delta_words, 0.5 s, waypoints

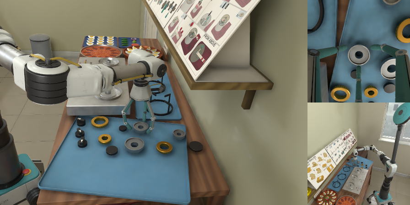R -4 638 837, 4 100 2, -27 3 -96, 75, tips 0 -44 200, 38 22 200, -37 22 200. Base. Camera 665, 4 53 85, 100 -8 0

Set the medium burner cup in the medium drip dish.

R down 2 near 1 tipnear 1 tipleft 2 close 8t500506500i495498500m505497500 B500499500
